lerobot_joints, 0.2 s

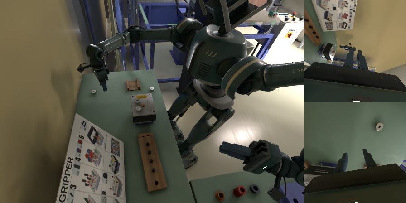R joints 84 31 -80 69 -97 95 31, 573 -202 130, 0 1 -100, 13 -99 -1, 46. L joints 6 138 -69 120 -121 -83 117, 314 407 302, 74 -67 0, -1 -1 100, 13. Torso joints 363. Base. Camera 620 505 728, -31 -61 -73, -91 41 4
{"right_j1.pos": 84.3, "right_j2.pos": 31.0, "right_j3.pos": -79.9, "right_j4.pos": 69.5, "right_j5.pos": -96.6, "right_j6.pos": 94.8, "right_j7.pos": 30.5, "right_grip.pos": 42, "left_j1.pos": 5.7, "left_j2.pos": 138.4, "left_j3.pos": -68.5, "left_j4.pos": 120.3, "left_j5.pos": -121.0, "left_j6.pos": -83.0, "left_j7.pos": 117.4, "left_grip.pos": 12, "t1.pos": 362.8, "forward.pos": 0.0, "left.pos": 0.0, "turn_left.pos": 0.0}

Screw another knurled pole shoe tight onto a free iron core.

{"right_j1.pos": 84.3, "right_j2.pos": 31.5, "right_j3.pos": -80.6, "right_j4.pos": 62.4, "right_j5.pos": -97.0, "right_j6.pos": 93.0, "right_j7.pos": 7.5, "right_grip.pos": 42, "left_j1.pos": 5.7, "left_j2.pos": 138.4, "left_j3.pos": -68.5, "left_j4.pos": 120.3, "left_j5.pos": -121.0, "left_j6.pos": -83.0, "left_j7.pos": 117.4, "left_grip.pos": 12, "t1.pos": 362.8, "forward.pos": 0.0, "left.pos": 0.0, "turn_left.pos": 0.0}
